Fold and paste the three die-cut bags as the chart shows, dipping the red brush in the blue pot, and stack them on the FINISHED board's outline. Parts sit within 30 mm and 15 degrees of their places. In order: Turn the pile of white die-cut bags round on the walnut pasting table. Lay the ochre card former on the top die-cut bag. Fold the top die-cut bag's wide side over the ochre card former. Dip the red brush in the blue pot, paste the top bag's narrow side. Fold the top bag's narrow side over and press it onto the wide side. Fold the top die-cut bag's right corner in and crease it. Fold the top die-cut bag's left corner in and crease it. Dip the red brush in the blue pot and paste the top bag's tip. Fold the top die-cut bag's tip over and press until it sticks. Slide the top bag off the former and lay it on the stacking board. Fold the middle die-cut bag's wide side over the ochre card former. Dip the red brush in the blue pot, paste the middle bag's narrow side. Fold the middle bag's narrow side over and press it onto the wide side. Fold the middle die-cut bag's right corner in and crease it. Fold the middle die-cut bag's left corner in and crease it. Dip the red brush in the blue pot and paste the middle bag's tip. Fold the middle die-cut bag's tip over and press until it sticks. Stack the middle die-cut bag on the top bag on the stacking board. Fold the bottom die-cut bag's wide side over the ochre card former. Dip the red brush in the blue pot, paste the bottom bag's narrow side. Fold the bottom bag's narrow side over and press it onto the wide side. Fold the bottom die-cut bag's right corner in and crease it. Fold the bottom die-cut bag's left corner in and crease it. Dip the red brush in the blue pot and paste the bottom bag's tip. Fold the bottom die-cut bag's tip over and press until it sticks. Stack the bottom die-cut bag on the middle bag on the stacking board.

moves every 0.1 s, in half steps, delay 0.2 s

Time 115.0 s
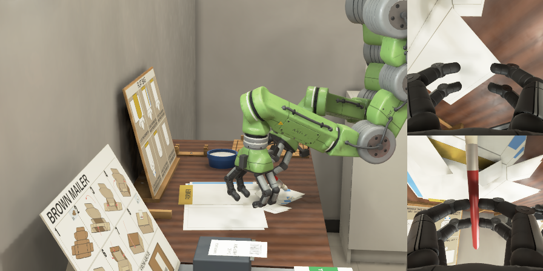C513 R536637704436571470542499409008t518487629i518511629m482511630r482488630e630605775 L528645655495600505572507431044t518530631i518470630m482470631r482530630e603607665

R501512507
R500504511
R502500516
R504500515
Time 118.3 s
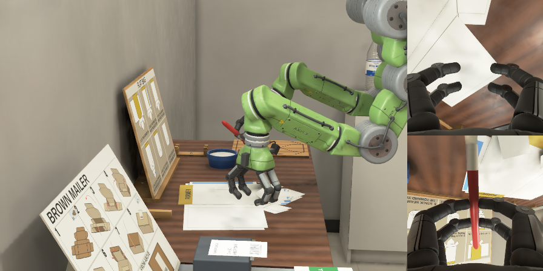C513 R523626737437575479530499405008t518487629i518511629m482511630r482488630e633604768 L530645661494600504574507433044t518530631i518470630m482470631r482530630e606607666

R469500554502516495500t500508496i499486493 L550500593497484503500
R469500554503514493500 L560502582497484503500
R469498554503514493500 L572504574497482503500
R471498555501514494500 L581504567497482503500
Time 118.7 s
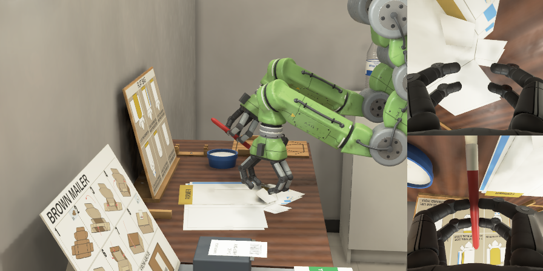C513 R516626749439578486520498402008t518487629i518511630m482511630r482488630e626604765 L539644681491600498582507443044t518530631i518470630m482470631r482530630e615609665

R471500555501514494500 L589506560497484503500
R473500556502514495500 L575520558497484503500
R472498553502514495500 L549546557497484503500
R472500553503514493500 L524554548497486501500
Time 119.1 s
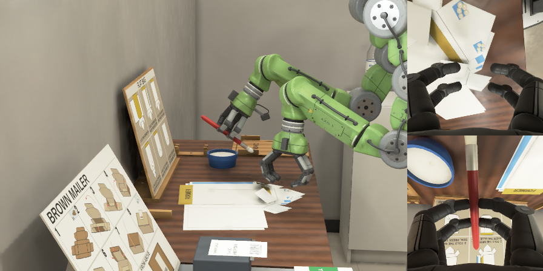C513 R509626762443582492510498401008t518487630i518511630m482511630r482488630e617603765 L555645696488599493588507453044t518530631i518470630m482470631r482530630e622609659

R472502553501514492500 L508542526
R474502554501514494500 L500526509
R476500553502514495500 L500516500
R471506559503512488500 L501508498
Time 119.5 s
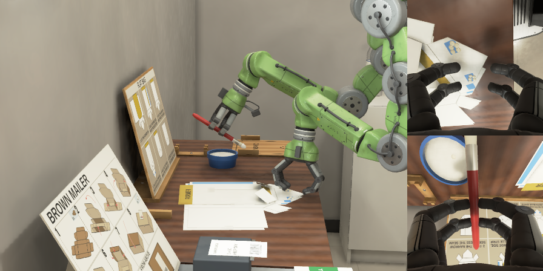C513 R503627773447585499500499400008t518487630i518511630m482511630r482488630e608602766 L561655705488599489592507461044t518530631i518470630m482470631r482530630e620611657

R461518572500508476500
R455528581499504469500
R456534579499502464500
R461536577499500464500
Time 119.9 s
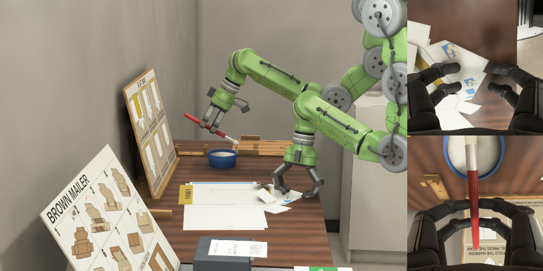C513 R497629787456590503492500400008t518487630i518511630m482511630r482488630e595598770 L562657705488599490592507461043t518529630i518470630m482470631r482530630e620611656

R465536577499500464500 Lt500500501
R470538572499500464500
R472540566498500466500
R480542550498500475500
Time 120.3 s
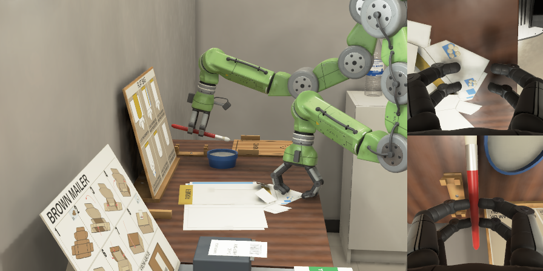C513 R488638804481598501491500400008t518487630i518511630m482511630r482488630e573587780 L561657705488599490592507461044t518530630i518470630m482470631r482530630e620611656

R490542526501500487500
R500542509 Lt500500501
R503532499
R502520496501500503500
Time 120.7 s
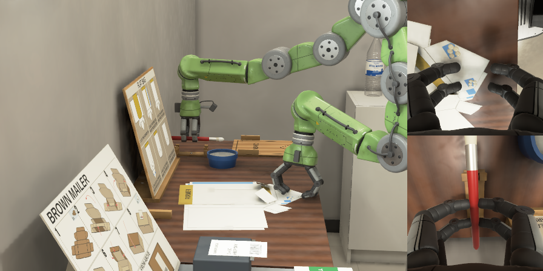C513 R484647815501600499491499400008t518487630i518511630m482511630r482488630e556574788 L561657705488599490592507461044t518530630i518470630m482470631r482530630e620611656

hold
Lt500501501
L500502500
Lt500502501
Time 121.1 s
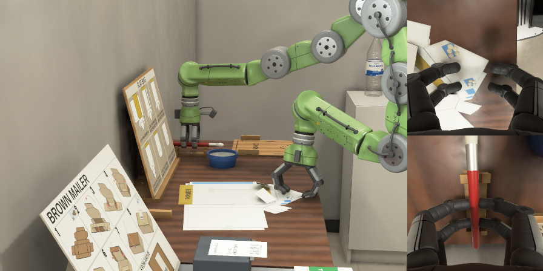C513 R484651815500600500491500400008t518487629i518511630m482511630r482488630e555574789 L561657705488599490592507461043t518529630i518470630m482470631r482530630e620611656

Rt500504498i500492496m500491496r500509495
Rt500499500i500499500m500499500r500501500
Ri500501500m500501500r500499500
Rt500498500i500501500r500499500 Lt500502502
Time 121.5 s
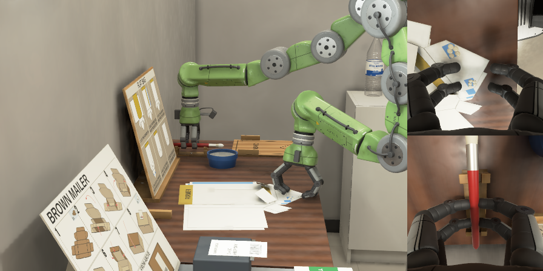C513 R484652815500600500491500400008t518487629i518511630m482511630r482487630e555574788 L561657705488599490592507461044t518530630i518470630m482470631r482530630e620611656

Rt500498500i500501500m500501499r500498500
R503500499t500497500i500502499m500502499r500498500
R503490499t500492501i500510499m500510499r500492500
R503474499t500487501i500517499m500516499r500487500
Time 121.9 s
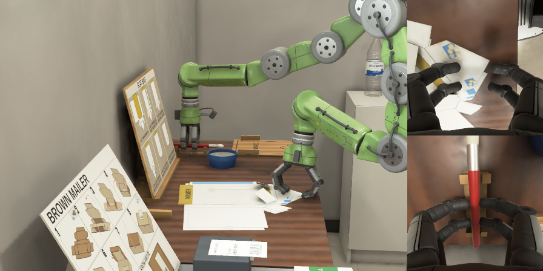C513 R484652815500600500491500400013t518485630i518514631m482514631r482485631e555575788 L561657705488599490592507461044t518530631i518470630m482470631r482530630e620611656

R503458497t500485504i500518503m500518503r500483503
R510446492t500486509i500518511m500518511r500482510
R518446480500494500500t500484515i500517516m500517516r500481515
R527456468498482499500t501481512i500513511m500513511r500486511
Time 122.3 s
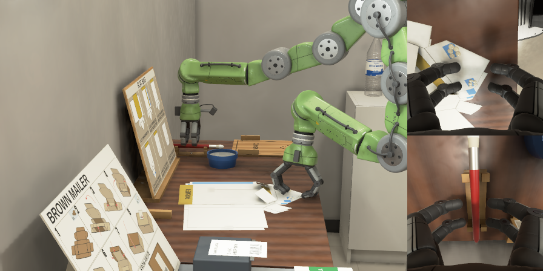C513 R484648815500600500491500400041t518472632i518528631m482528631r482473631e557575788 L561657705488599490592507461044t518530631i518470630m482470631r482530630e620611656

R537472457498472499500t501481506i500516506m500516506r500483506
R545484448500466500500t500482502i500517502m500517502r500483502
R550492442501462498500t500482500i500519501m500519501r500481501
R549494439499462497500t500489500r500487500
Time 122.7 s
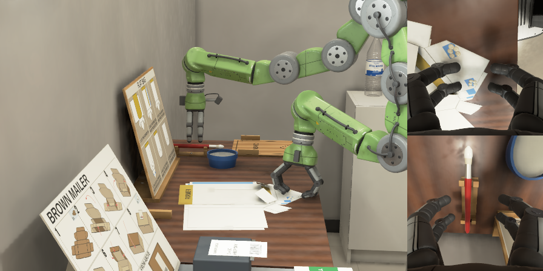C513 R489639809499600500503500400084t518449647i518549646m482549646r482451646e563579784 L561657705488599490592507461044t518530631i518470630m482470631r482530630e620611656

R546496437499460497500t500495499m500507499
R540498435498460499500t500499499
R537498433498460499500
R531498431501462498500
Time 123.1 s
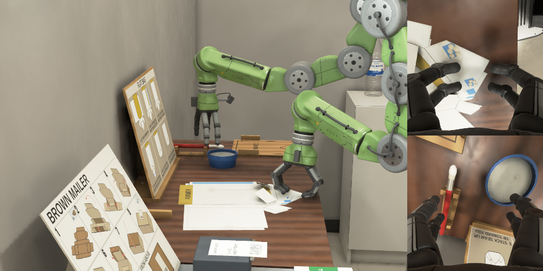C513 R499637797499600500530501405119t518432647i518567647m482567647r482433647e574585777 L561657705488599490592507461044t518530631i518470630m482470631r482530630e620611656

R526500428501462498500
R519500428498462499500
R513502427498462499500e511514476 Le501498498
R510502425498460499500
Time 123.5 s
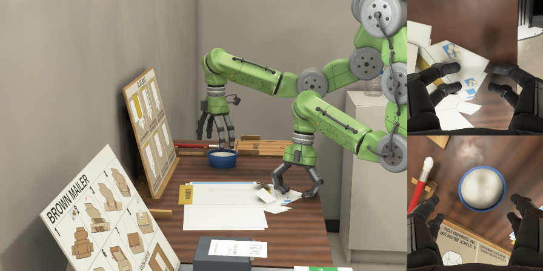C513 R505637784499600501553501415120t518432646i518568647m482568646r482432647e581589770 L561657705488599490592507461044t518530631i518470630m482470631r482530630e620611657

R506504424500462500500
R505502421500462500500 Lt499501501
R504504423498462499500
R502504422498462499500
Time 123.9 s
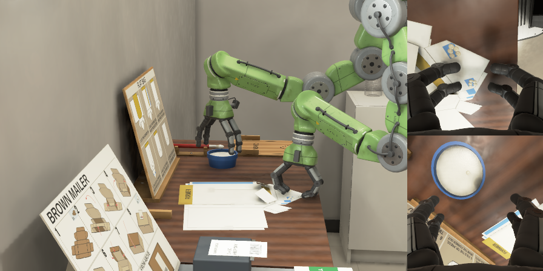C513 R508637766499600500577501436120t518432646i518568647m482568646r482432647e583591765 L561657705488599490592507461044t518530631i518470630m482470631r482530630e620611657

R502506422500462500500
R503508425500462500500
R507516431500462500500
R509524436498462499500
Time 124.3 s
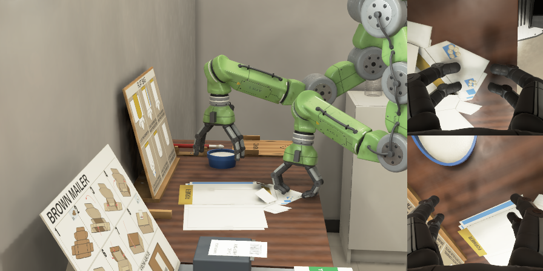C513 R508638750500600500592500460120t518432646i518568647m482568646r482432647e583592760 L561657706488599490592507461044t518530631i518470630m482470631r482530630e620611657

R510534439498462499500 Lt500502501
R514544445499462502500
R512546459499472502500 Lt501502501
R506542481500486500500
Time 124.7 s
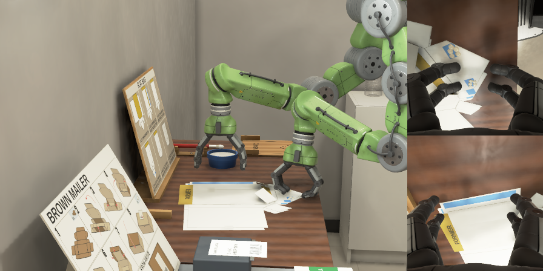C513 R510644736500600500599500488120t518432646i518568647m482568646r482432647e583593755 L561657705488599490592507461044t518530631i518470630m482470631r482530630e620611657

R503532497
R502522501
R502512501
hold
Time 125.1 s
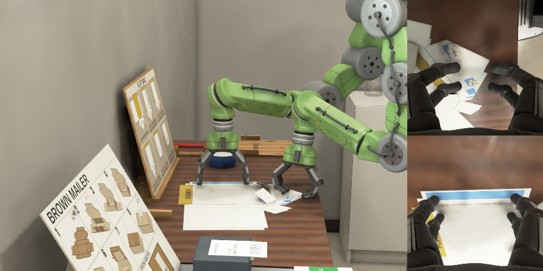C513 R511652730500600501600499502120t518432646i518568647m482568646r482432647e584596753 L561657705488599490592507461044t518530630i518470630m482470631r482530630e620611656

hold
Lt500501502
Rm500499501
L500502500
L495502502
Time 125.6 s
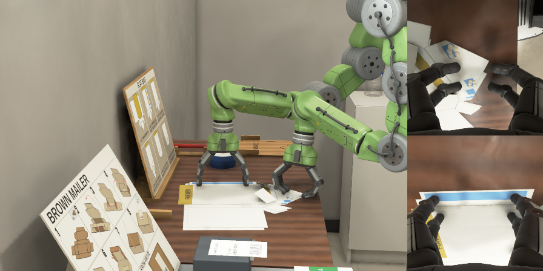C513 R511654730500600500600500502120t518432646i518568647m482568646r482432647e584597753 L561657705488599490592507461044t519530631i518470630m482470631r482530630e620611657

L492502503
L491502505t500500501
L493498506501500507500
L497492503506500520500
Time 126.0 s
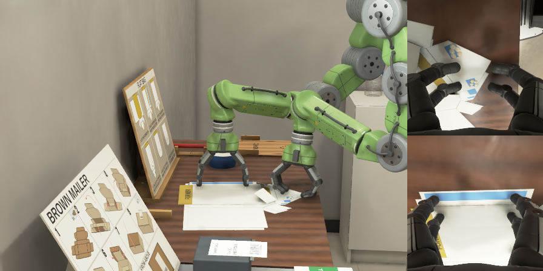C513 R511653730500600500600500502120t518432646i518568647m482568647r482432647e584596753 L560657706489599490592507461045t519531631i518470630m482470631r482530630e620611657

L502486501509500524500
Rr500499500 L502482501508500521500t500499500
Rr500499500 L499482502505500513500t500499499
Rr500499499 L497480503504500506500
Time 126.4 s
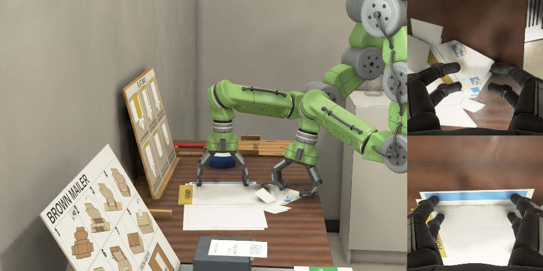C513 R511653730500600500600500502120t518432646i518568647m482568647r482432647e584597753 L560655706477597495590519462045t519531632i518470630m482470631r482530630e622610653

Rr500499499 L490474502502500501500t500498499
L486468502499500497500t500497499
L479464504497500497500t500496498
L474464504497500497500
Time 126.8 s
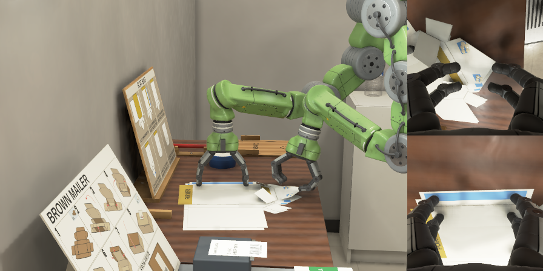C513 R511653730500600500600500502120t518432646i518568647m482568647r482432646e584596753 L558650707473596497589524462047t519533632i518470630m482470631r482530630e623610651

L468466503498498495500t500495498
L464470501496498494500t500494499
R504506502r500501501 L460476502496498494500
L457482498496494494500
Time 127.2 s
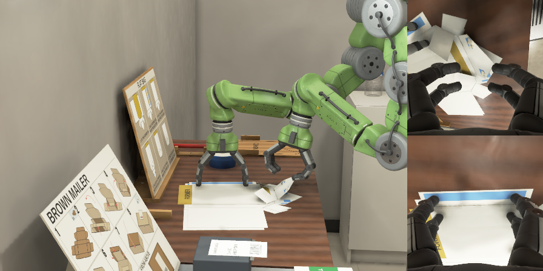C513 R511654730501600500600499502120t518432646i518568647m482567647r482431646e583596753 L553642707477597495590520462045t519531630i518470630m482470631r482530630e619610658

Rr500501501 L454486495498492495500t500502501
L456492495497490497500
L455500497498490499500
L453512496500492500500
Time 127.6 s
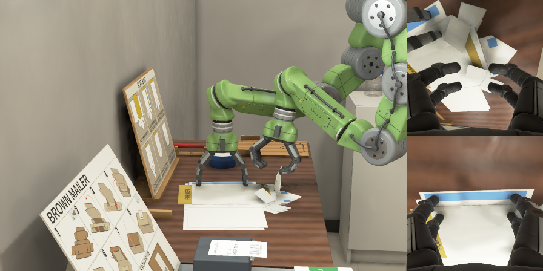C513 R510653730500600500600500502120t518432646i518568647m482568647r482432646e584596753 L545639706481598493592515464041t519527630i518470630m482470631r482530630e611609666

L454524495500492500500
L458534496501490503500
Rr500501501 L464538497501492507500
L468538499502498510500
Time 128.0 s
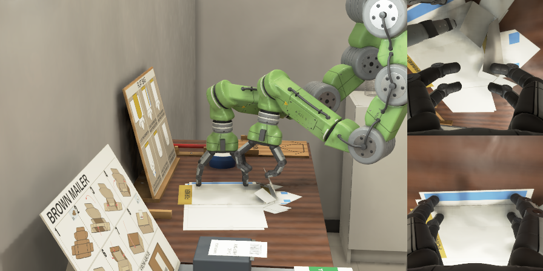C513 R510653730500600500600500502120t518432646i518568647m482568647r482432647e584596753 L534643705483598491595514472043t519529630i518470630m482470631r482530630e604609671

L474536499503500508500
L485536500
L502530495
L524520485
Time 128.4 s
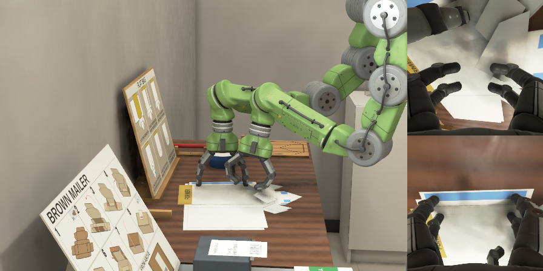C513 R510653730500600500600500502120t518432646i518568647m482568647r482432647e584596753 L527651705479597492595518474043t519529630i518470630m482470631r482530630e603611671

Rr500501500 L536510479
Rm500499500 L538504480
L527502484t500501501
Rr500502500 L515502491t500502501
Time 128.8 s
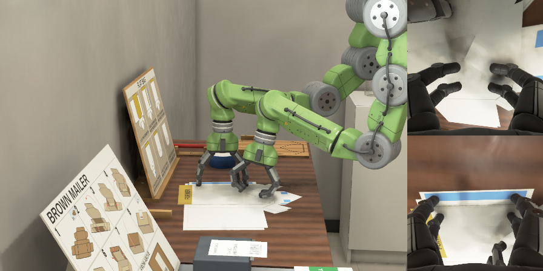C513 R510653730500600500600500502120t518432646i518568647m482568647r482432647e584597753 L531655702478597492595519474043t519529630i518470630m482470631r482530630e608612668

hold
Lt500503501
hold
R505500502t500506500i500495499m500493500r500507500 L501502503498510499500t500504502
R505486502t500512500i500489499m500488500r500512500 L502502505498524499500
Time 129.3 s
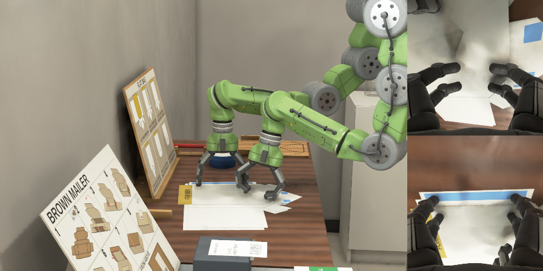C513 R510654730500600500600500502120t518432646i518568647m482568646r482432646e584596753 L534655700478597492595519474042t519528630i518470630m482470631r482530630e611612666

R503480503500510500500t500511500i500489499m500487500r500513500 L503502508498534499500
R500482509500524500500t500508500i500488500m500487500r500513500 L504502511500538500500
R502488514500534500500t500505500i500486500m500487500r500513500 L504502511501540498500t499504502
R503492517500538500500t500504500i500486497m500487497r500513497 L505502509499540497500
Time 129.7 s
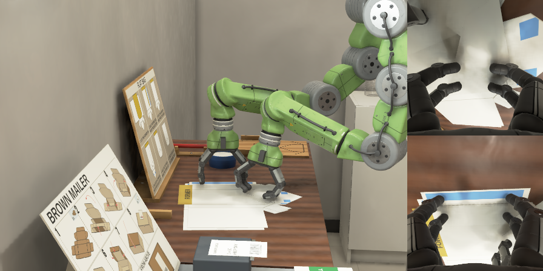C513 R511652731500600500600500499100t518442646i518558646m482558646r482442646e584596753 L534655701478597495590518461043t519529630i518470630m482470631r482530630e612612666

R502492514500538500500t500506500i500487492m500487491r500513492 L507502510498540499500t500505502
R501492513500538500500t500508500i500493493m500493493r500508493 L507502510498540499500t500504502
R501492513500538500500t500509498i500495493m500495493r500505493 L507502508501540498500
R502492514500538500500t500510494i500497495m500497496r500503495 L507502508501540498500t500503502
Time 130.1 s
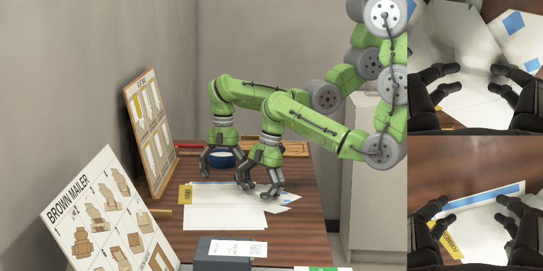C513 R511650734500600500596500473076t518449646i518541643m482541643r482459643e585595755 L534655704479598501576517437044t518530630i518470630m482470631r482530630e612612666

R501490513500538500500t500510490m500498497 L509502509499540497500
R501492513500538500500t500505493m500499498 L509502509499540497500
R503494512500538500500t500503495m500501500 L509502509501538498500
R507494510500538500500t500502502i500494498m500494498r500506498 L510502507501538498500t500502502
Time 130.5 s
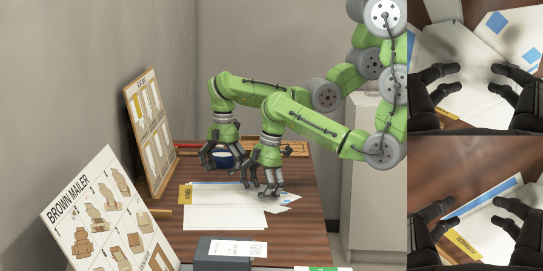C513 R511648737500600500585500447057t518462640i518535635m482535636r482465635e585594756 L536655706482598506555515418045t518531631i518470630m482470631r482530630e612611665

R507494503500538500500t500499501i500500499m500500499r500500499e504504502 L513502506499540497500e500498500
R512498499500538500500t500501499i500499500m500499500r500501500 L513502506499540497500e500494500
R512500497500538500500t500501497i500503501m500503501r500497501 L513502506501540498500t501501501e500496500
R513500495498536499500 L513502506501540498500
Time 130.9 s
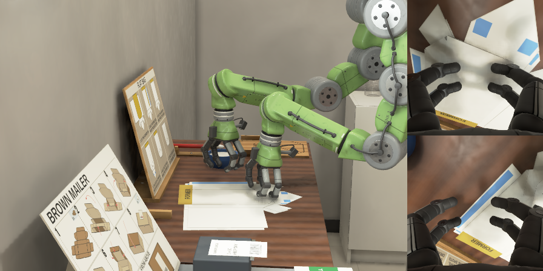C513 R512647738500600499566500425051t518465638i518532634m482532634r482468634e586594756 L538655708486598510530514406045t518531631i518470630m482470631r482530630e612611666

R515500496498536499500m500501500 L511504505495530496500
R515500496500538500500t500500499 L507508503488516492500
R512500497500538500500 L505510502485506489500t500502500
R512500497500538500500 L506510501482502487500
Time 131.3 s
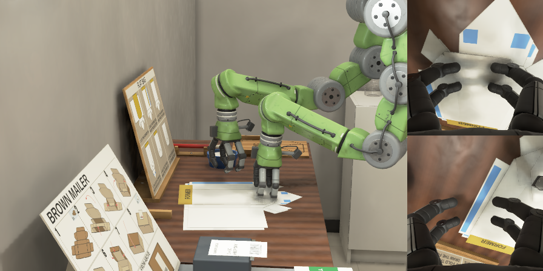C513 R514647738500600499543499410053t518466635i518535635m482535635r482465635e588594757 L540655709491599512505513401044t519530631i518470630m482470631r482530630e611611666

R513500495500538500500 L504514500485500489500
R513500495498538499500 L503516499
R511500496498530499500 L503518499t499501501
R505500498 Li500500501
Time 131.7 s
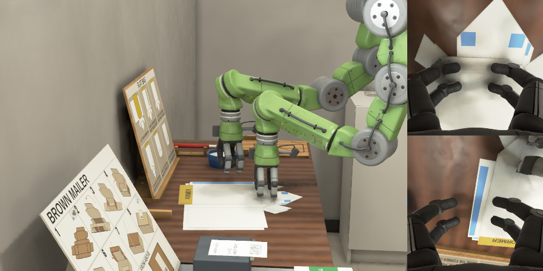C513 R517647737500600499516499401053t518466634i518535635m482535635r482465635e591593757 L540657709499600501503501400045t519531630i518470630m482470630r482530630e606610670

Lt499500502
Li500499502r500499502
hold
Lt500500503
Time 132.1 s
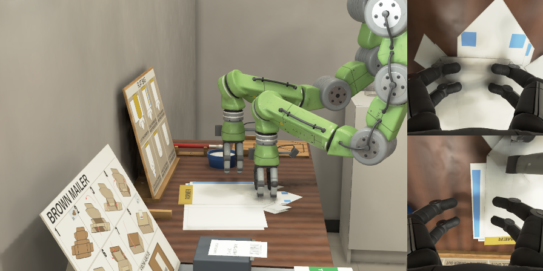C513 R518647736500600498502498400053t518466634i518535635m482535635r482465635e592593757 L540657709499600500503500400045t518531630i518471629m482470630r482530629e605610670

Lt500499503i500499502m500500502
Lr500500502
Li500499502m500500502r500500502
Li500499502r500500502
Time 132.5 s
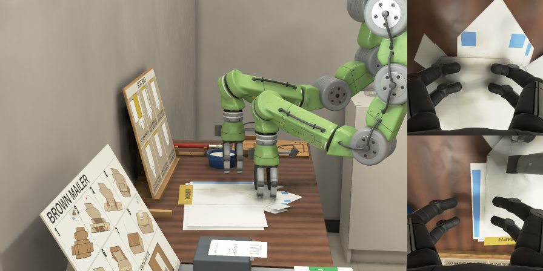C513 R518647736500600498503498400053t518466634i518535635m482535635r482465635e592593757 L540657709499600500503500400044t518531630i518470630m482470630r482530630e605610670

Lt501499502
Lr500500502
hold
Lm500499502r500500503
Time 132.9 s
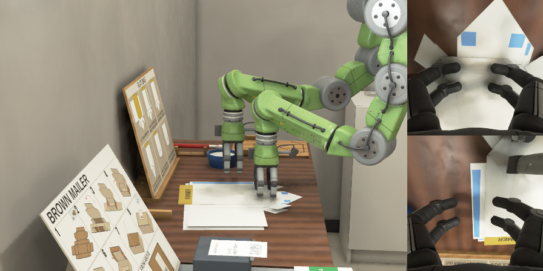C513 R518647736500600498503498400053t518466634i518535635m482535635r482465635e592593757 L540657709499600500503500400044t518530631i518470630m482470630r482530630e605610670

Li500498502
Lt500500502
L505518498
L505514498
L505510498r500501502
L505508498
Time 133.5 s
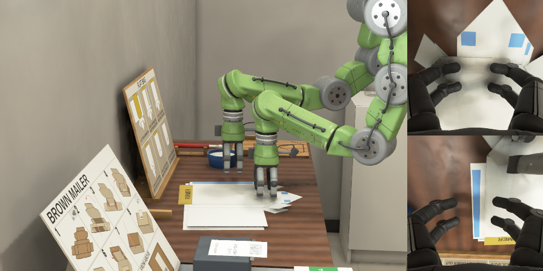C513 R518647736500600498503498400053t518466634i518535635m482535635r482465635e592593757 L540657709499600500503500400043t519529631i518470631m482470631r482529631e605610670

L505506498t499501501
hold
Lr500502501
Lt500502500
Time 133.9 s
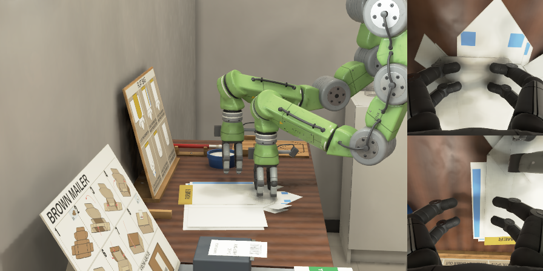C513 R518647736500600498503498400053t518466634i518535635m482535635r482465635e592593757 L540657709500600500503500400043t518529632i518470631m482470631r482529631e605610670

Li500499501m500500501
L503506499m500499500r500503501
Lm500500499
hold
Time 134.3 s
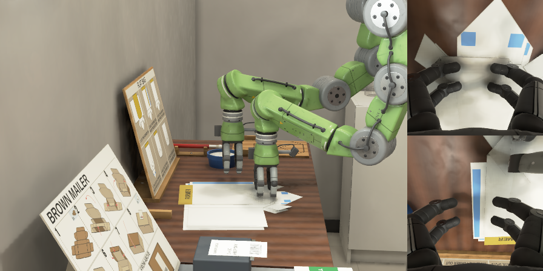C513 R518647736500600498503498400053t518466634i518535635m482535635r482465635e592593757 L540657709500600501503501400044t518530631i518470631m482470631r482529631e605610670

L503504499r500503501
Lt500501500i500499500
hold
Lt501500499
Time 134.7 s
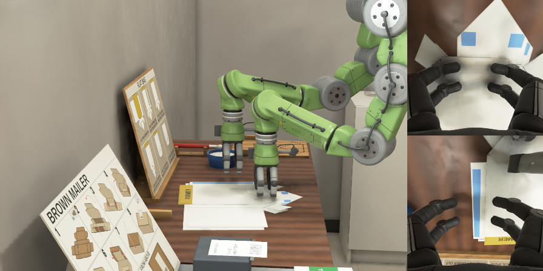C513 R518647736500600498503498400053t518466634i518535635m482535635r482465635e592593757 L540657709500600500503500400045t518531631i518470631m482470630r482530631e605610670

L503502497r500503501
hold
hold
Lt499499500
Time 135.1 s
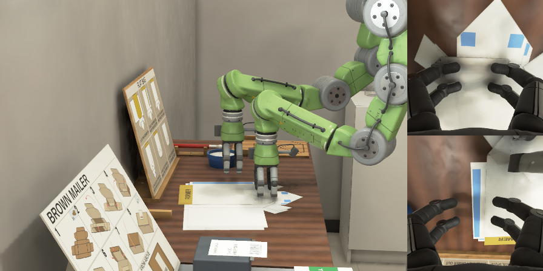C513 R518647736500600498503498400053t518466634i518535635m482535635r482465635e592593757 L541657709500600500503500400045t519531630i518470631m482470630r482530631e605610670

L503500499
hold
L502500501
hold
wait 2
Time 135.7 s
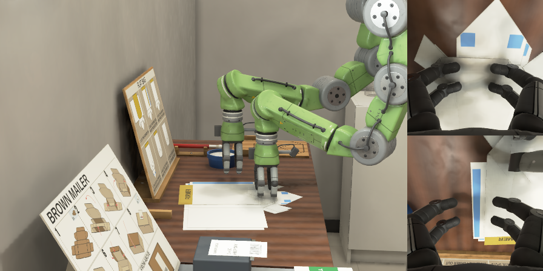C513 R518647736500600498503498400053t518466634i518535635m482535635r482465635e592593757 L541657709500600500503500400044t518530630i518469631m482470630r482531631e605610670

hold
Li500501500
Lr500501501
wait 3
Lr500500501
R502498501
hold
hold
R502500501 Lr500499500
hold
L502496501t500503501i500497501m500498501r500502501
L502482501t500506506i500491508m500492508r500509509
L499468497t500510513i500486516m500487516r500514516
R503498499 L489468482t500515514i500488512m500488512r500511512
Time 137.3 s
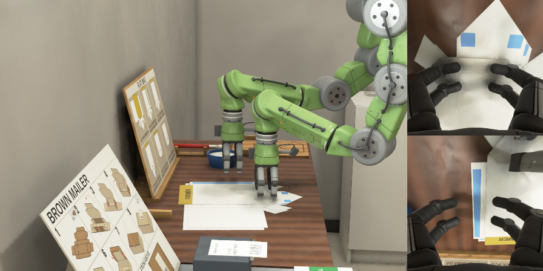C513 R518647737500600498503498400053t518466634i518535635m482535635r482465635e592593757 L541656709500600500503500400045t518530631i518470631m482470631r482531631e605610670

L477476468500500496500t500517509i500484507m500484507r500515506
L472480461t500518504i500483502m500483503r500516502
L469480462500500496500i500487501m500486501
L467482466500500496500t501508499
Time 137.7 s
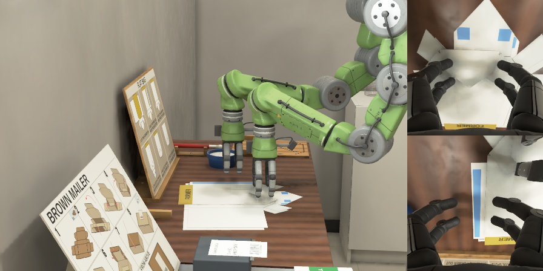C513 R518647737500600498503498400053t518466634i518535635m482535635r482465635e592593757 L538651706501600500503500400078t518547646i518453646m482453645r482547646e603608670

L465484471498500495500
L464486473498500495500t500501500
Re498502499 L461486474500500496500e463476505
L458488481
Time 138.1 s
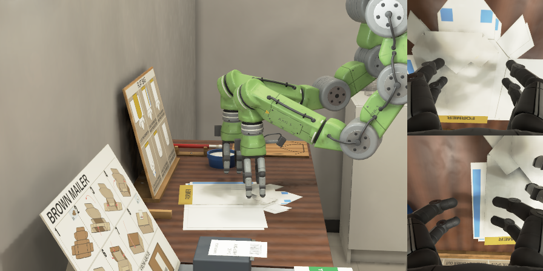C513 R518647736500600498503498400053t518466634i518535635m482535635r482465635e592593757 L531647698505600501503500400104t519560647i518440647m482440647r482560647e597606672

L455492488499500497500
L451496491500500496500
L450496493500500496500
L451496497500500496500
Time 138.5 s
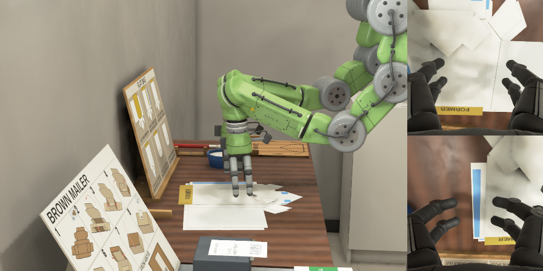C513 R518647736500600498503498400053t518466634i518535635m482535635r482465635e592593757 L522645694508600500503500400104t518560647i518440647m482440647r482560647e588602673

L450498499
L448498498499500497500
R503498499 L449498501499500497500
R503502488 L450500508502500496500
